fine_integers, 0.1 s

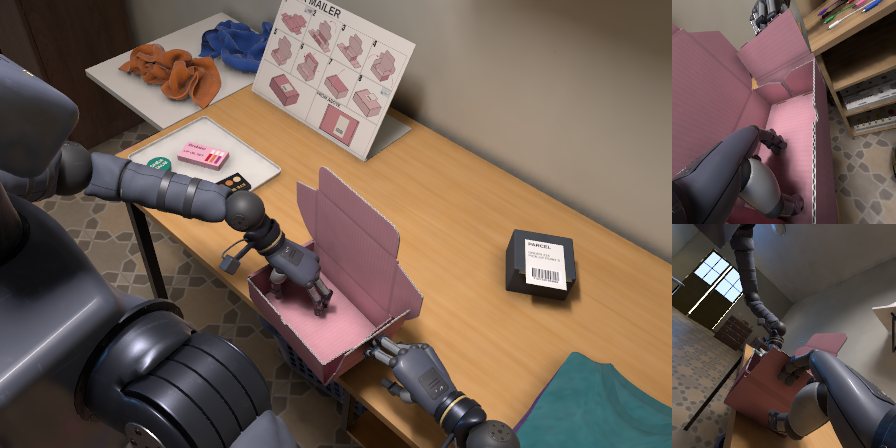R 398 -252 878, 20 68 -70, 20 67 71, 41, tips 15 19 124, 24 75 125, 6 75 125, -10 40 66, -22 39 59. L 473 -24 797, 0 0 -100, -26 97 0, 69, tips 15 -8 124, 24 -93 125, 6 -91 125, -10 -40 65, -21 -40 59. Base. Camera -72 -449 1752, 58 37 -73, 57 -82 4
39833,-25220,87788,3998,27692,11591,4133,1493,1853,12393,2352,7485,12521,613,7487,12476,-990,4024,6641,-2165,3909,5933,47268,-2437,79704,-4138,31093,-2,6909,1491,-772,12449,2351,-9290,12547,607,-9072,12479,-992,-3990,6484,-2137,-3955,5866,0,0,0

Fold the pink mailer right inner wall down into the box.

41005,-21826,88793,4074,28181,10626,4153,1505,1834,12395,2347,7460,12490,613,7487,12576,-992,4028,6653,-2146,3909,5916,47108,-1925,78463,-4149,31146,-71,7708,1490,-105,12399,2347,-9311,12544,606,-9296,12578,-998,-3989,6483,-2110,-3957,5881,0,0,-2
